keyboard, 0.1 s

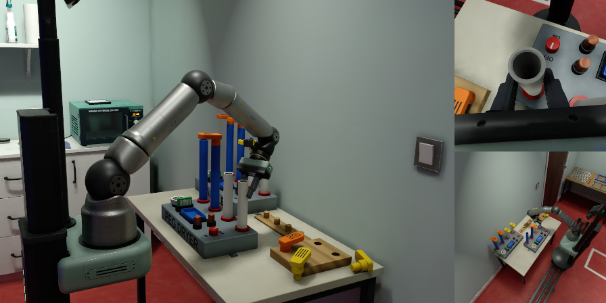R 66 476 1478, -38 76 -53, -81 1 58, 32. Base. Camera 662, 0 22 98, 100 -2 0

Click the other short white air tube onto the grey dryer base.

> z10
